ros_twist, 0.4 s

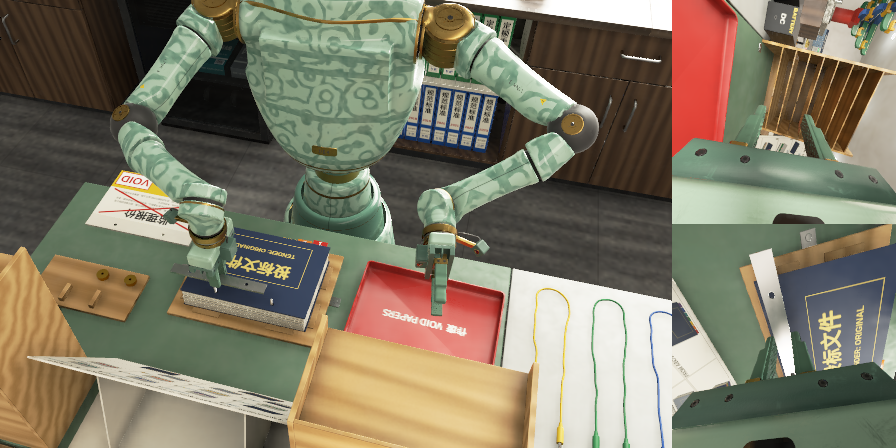R 535 -134 104, 0 -1 -100, -100 6 0, 21. L 541 301 143, 97 10 -20, 20 1 98, 50. Base. Camera 1254 255 1147, -65 -13 -75, -20 98 0

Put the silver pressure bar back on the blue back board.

right_twist: {linear: {x: -0.018, y: 0.116, z: -0.001}, angular: {x: 0.00, y: 0.00, z: 0.00}}
right_gripper: {position: 0.000}
left_twist: {linear: {x: 0.000, y: 0.000, z: 0.000}, angular: {x: 0.00, y: 0.00, z: 0.00}}
left_gripper: {position: 0.050}
cmd_vel: {linear: {x: 0.000, y: 0.000}, angular: {z: 0.000}}
